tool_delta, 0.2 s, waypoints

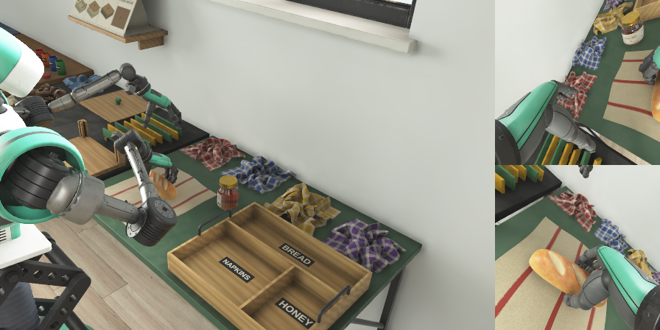R -259 843 1256, 1 100 0, 71 0 71, 58, tips 16 8 124, 20 80 126, 4 81 125, -13 80 121, -27 78 109. L -276 735 1458, 0 100 0, -100 0 -9, 96, tips 15 12 123, 21 -106 124, 4 -106 125, -13 -107 122, -28 -104 102. Base. Camera 888, 2 52 85, 100 -5 0

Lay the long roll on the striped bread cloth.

R499501505500500499485t500509500i501494499m500500501r500498500l500500500 L499500500500500499500 B501500500
